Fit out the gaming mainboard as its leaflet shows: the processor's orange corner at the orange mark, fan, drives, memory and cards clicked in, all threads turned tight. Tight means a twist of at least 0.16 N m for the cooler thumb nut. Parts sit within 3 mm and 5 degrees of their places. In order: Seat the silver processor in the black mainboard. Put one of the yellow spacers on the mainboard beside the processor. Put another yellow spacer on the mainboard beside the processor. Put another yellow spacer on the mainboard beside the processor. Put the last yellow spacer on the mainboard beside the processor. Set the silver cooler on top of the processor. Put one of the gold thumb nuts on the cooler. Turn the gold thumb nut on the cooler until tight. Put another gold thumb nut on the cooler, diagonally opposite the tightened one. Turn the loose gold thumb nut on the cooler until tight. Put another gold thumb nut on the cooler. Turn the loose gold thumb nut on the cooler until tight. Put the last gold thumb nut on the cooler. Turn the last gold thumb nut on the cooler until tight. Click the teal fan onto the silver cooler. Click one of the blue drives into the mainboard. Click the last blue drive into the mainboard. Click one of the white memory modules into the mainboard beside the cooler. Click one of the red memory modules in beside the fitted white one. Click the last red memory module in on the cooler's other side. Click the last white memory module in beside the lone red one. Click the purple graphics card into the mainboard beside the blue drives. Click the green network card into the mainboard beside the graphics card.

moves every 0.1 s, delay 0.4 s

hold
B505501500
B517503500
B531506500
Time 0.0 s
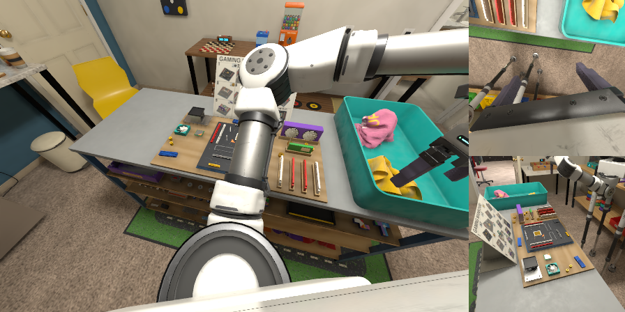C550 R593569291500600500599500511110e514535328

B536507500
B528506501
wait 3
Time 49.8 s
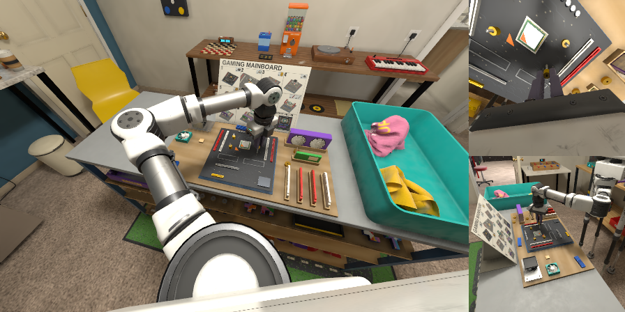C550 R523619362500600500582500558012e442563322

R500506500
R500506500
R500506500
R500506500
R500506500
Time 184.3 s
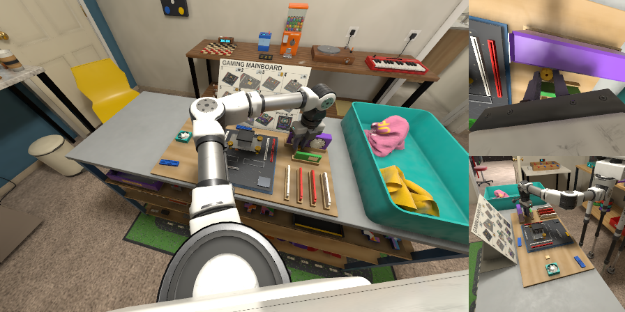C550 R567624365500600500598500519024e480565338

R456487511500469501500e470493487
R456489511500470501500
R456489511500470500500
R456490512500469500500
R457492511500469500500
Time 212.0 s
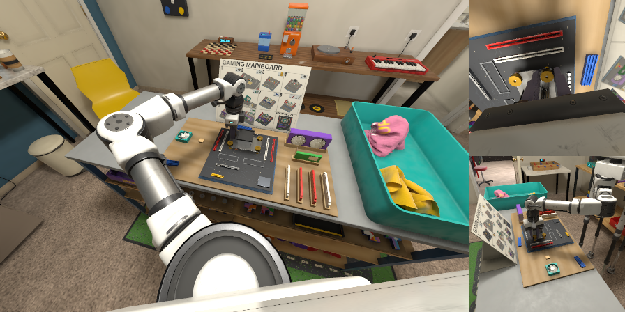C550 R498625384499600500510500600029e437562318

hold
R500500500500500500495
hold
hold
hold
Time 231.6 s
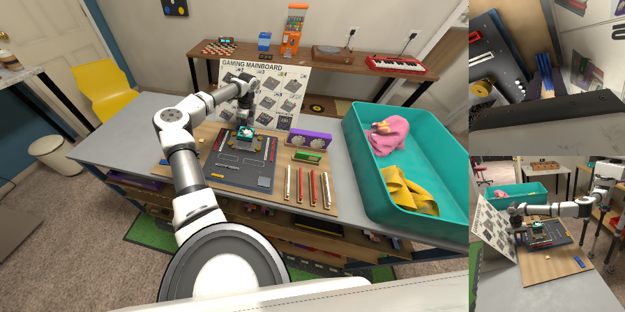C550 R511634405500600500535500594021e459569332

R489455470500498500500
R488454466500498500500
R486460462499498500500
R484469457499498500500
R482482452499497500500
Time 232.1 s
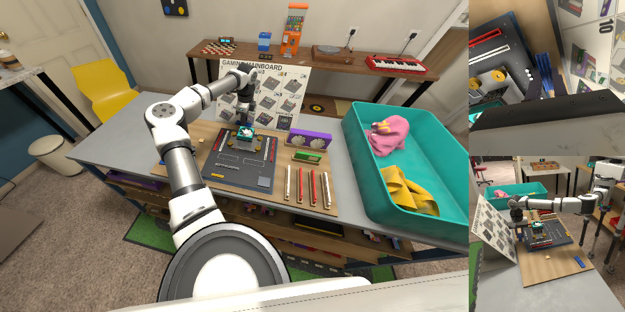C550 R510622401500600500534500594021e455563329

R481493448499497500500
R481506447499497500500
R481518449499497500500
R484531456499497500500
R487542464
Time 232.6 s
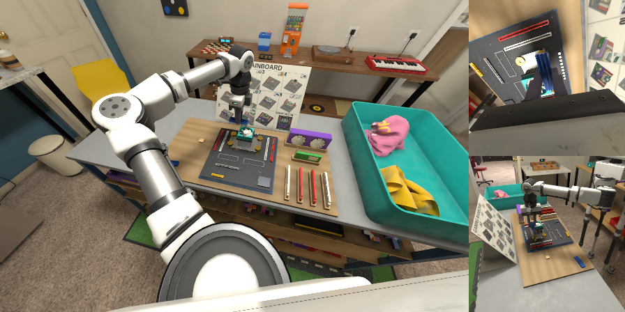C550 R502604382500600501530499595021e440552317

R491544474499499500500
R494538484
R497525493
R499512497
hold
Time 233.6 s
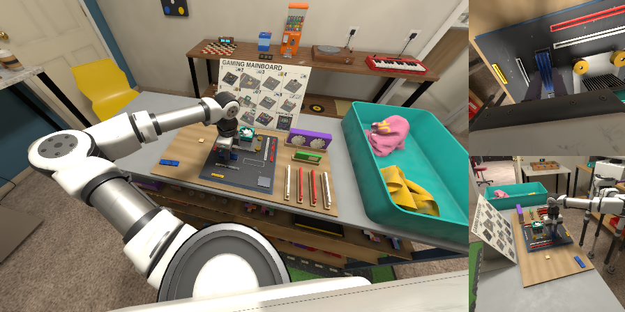C550 R492626355499600500526500597021e421560299

R499502501
R499504501
R499505501
R500505501
R500506500
R500506500
R500508500
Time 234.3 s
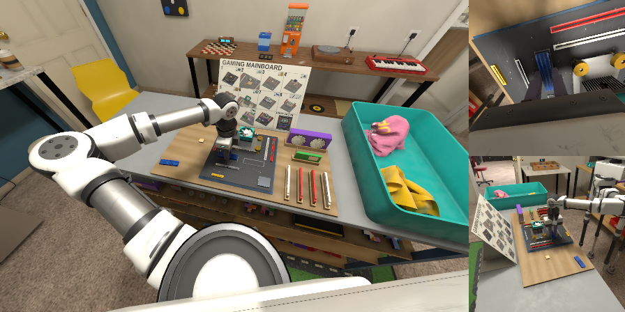C550 R492627355500600500525500597021e421560299

R500510500
R500513500
R500515500
R500501501
hold
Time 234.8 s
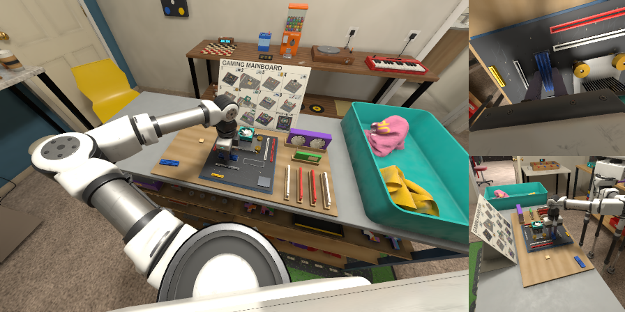C550 R492628356500600501525499597021e421561299

hold
hold
hold
hold
R500499501
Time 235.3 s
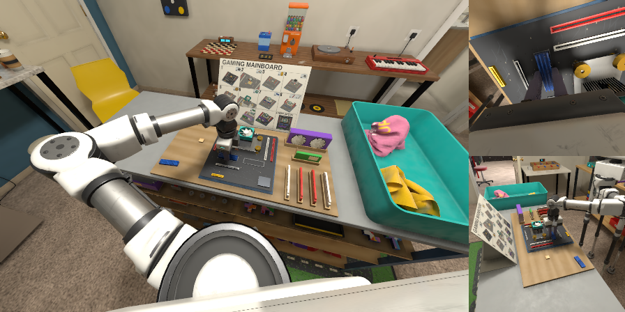C550 R492628355500600500525500597021e421561299

R500498500
R500497500
hold
hold
R500500500
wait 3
R500500500500500500510
R500500500500500500508
hold
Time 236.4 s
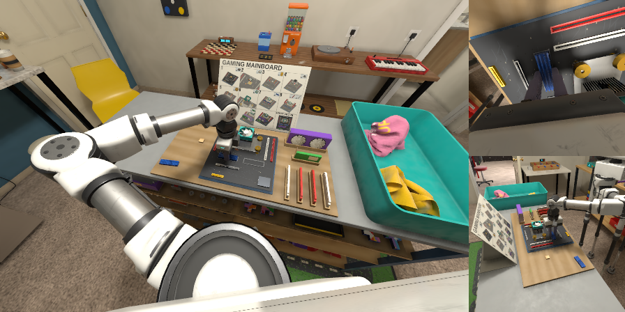C550 R492628355500600500525500597021e421561299

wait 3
R499495500
R496483500
R486475499500499499500
R468480498499498499500
R452491497499497500505
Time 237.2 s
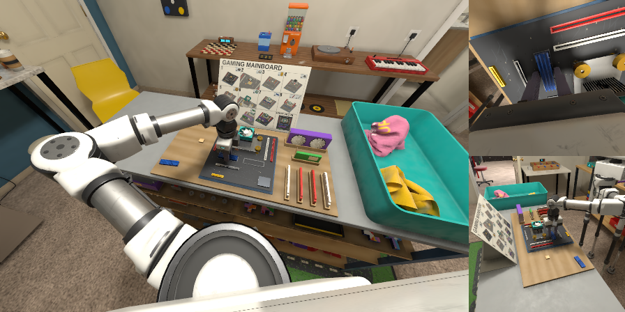C550 R492628355500600500525500597029e421561299

R444500496500497500500
R444504495500497500500
R444505495500497500500
R444505496500497501500
R444505496500497501500
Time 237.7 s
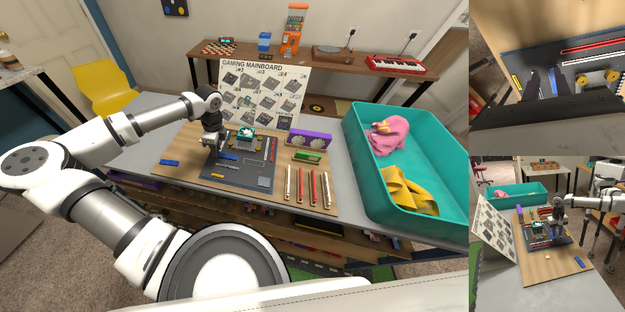C550 R478620354501600500522500598029e417558290

R444505496500497500500
R444506496500497500500
R449508496
R462512497500498501500
R477513499
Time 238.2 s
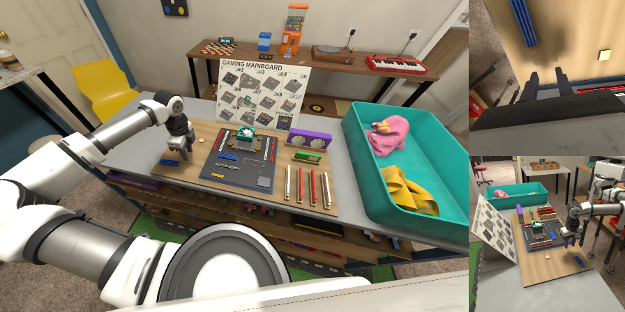C550 R449623352501600500517500599034e409561273

R490508500
R497503500
hold
hold
R500506501
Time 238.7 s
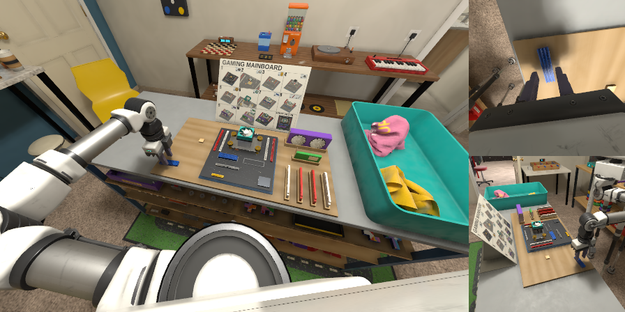C550 R430627351501600500514500599034e407564264

R500511502500501500500
R500514502
R500512501
R500507500
hold
R500500500
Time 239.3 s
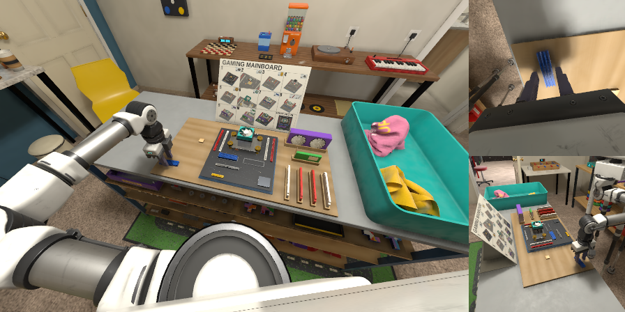C550 R429631352500600500514500599034e407566264

R500500500500500501466
hold
R500500500500500500500
hold
hold
hold
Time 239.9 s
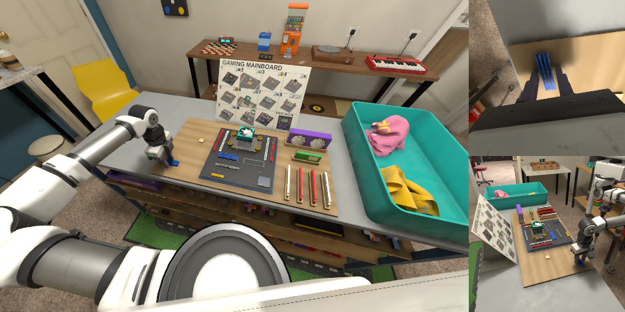C550 R429633352500600500515500599034e407567264

R501493500
R503481500
R514473500
R531473498500501500500
R546477498500502500500
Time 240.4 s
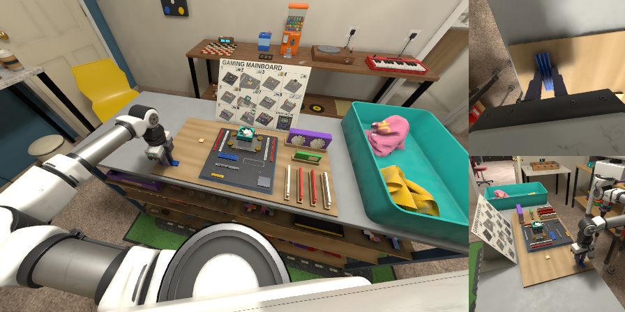C550 R429633352500600500515500599021e407567264

R553482498499502500500
R555487498499502500500
R556491499500502500500
R556493498500502499500
R556495498500502499500
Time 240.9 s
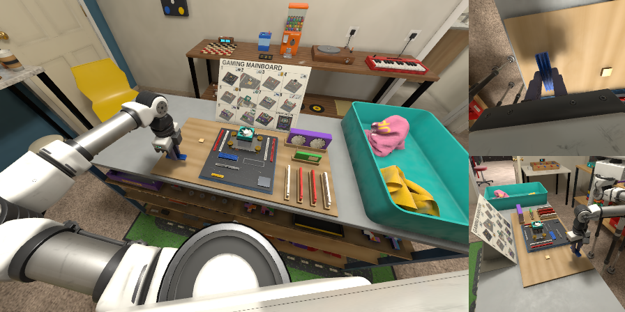C550 R440622351500600500516500599021e408561266

R556497498500502500500
R556498499500502500500
R556498498500502500500
R556499498500502499500
R556500498500502499500
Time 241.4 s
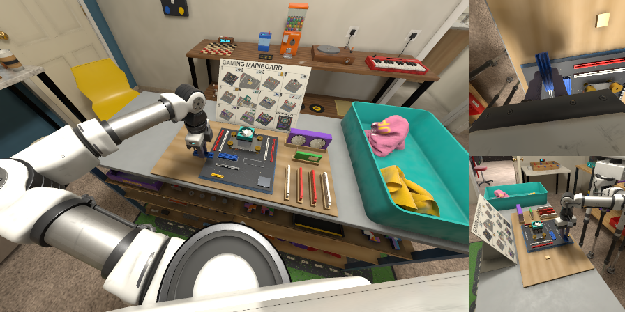C550 R471617350500600500519500598021e412556279

R556500499500502500500
R555503499500502500500
R552509499500502500500
R540517499
R521523499500501499500
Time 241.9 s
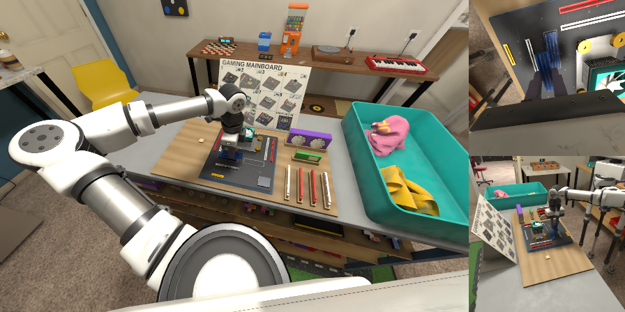C550 R497617349500600500522500597021e422553297

R506521500
R500511500
hold
hold
hold
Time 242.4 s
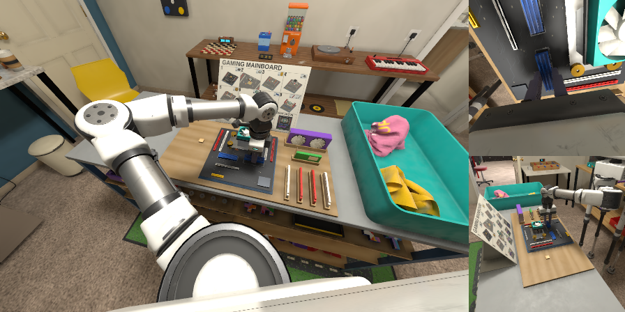C550 R519624348500600499525501597021e436553314

hold
R500502500
R500504500
R500505500
R499505500
R499506500
R500506500
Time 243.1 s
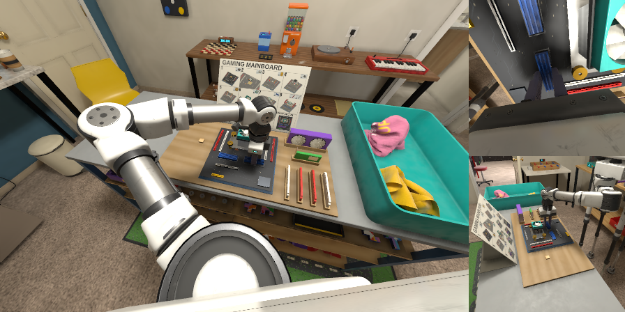C550 R519626348500600500525500597021e436555314

R500507500
R500509500500500500500
R500512500
R500514500e499510502
R500501501
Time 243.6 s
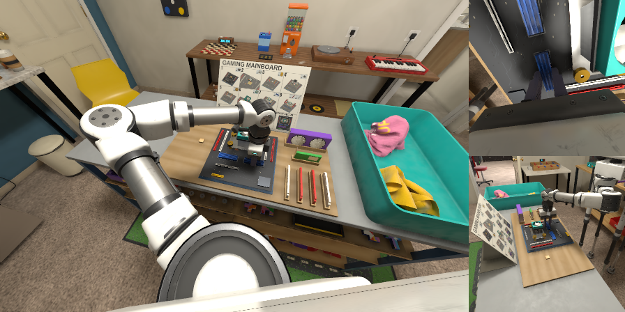C550 R519628348500600500525500597021e436556315

hold
hold
hold
hold
hold
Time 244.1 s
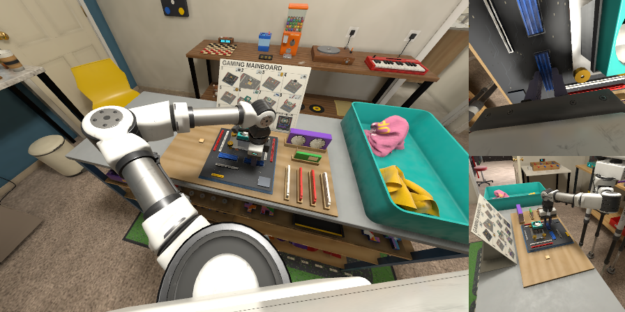C550 R519628348500600500525500597021e436557315

R500501500
R500499500
R500498500
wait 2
R500500500
hold
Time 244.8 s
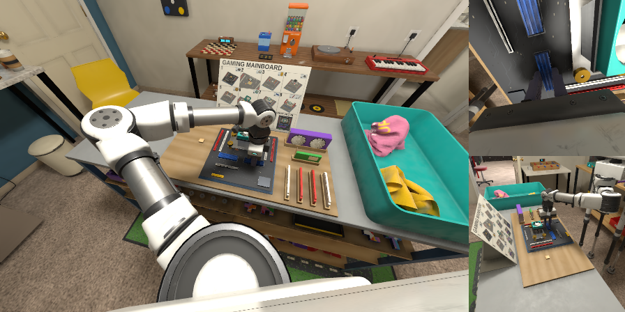C550 R519628348500600500525500597021e435557314

hold
hold
R500500500500500500510
R500500500500500500508
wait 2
R500495500
R500483499500499500500
R504472497500494500500
R512470491500482500500
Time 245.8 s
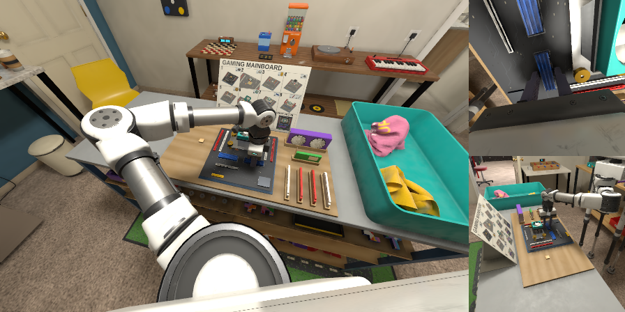C550 R519628348500600500525500597031e435557314

R520477485500471500492
R523486482500465500500
R524493482499464500500e515496511
R523496482499463500500e515502513
R524498482500463500500e516504514
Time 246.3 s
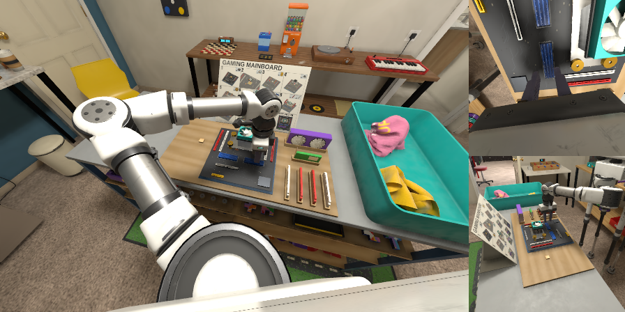C550 R522618346500600500509500600022e437552314

R524498482500463500500e517504514
R524498481500464500500e518500513
R523498482500463500500e520497512
R523499482500463500500e520501513
R524502482500464500500e521501513
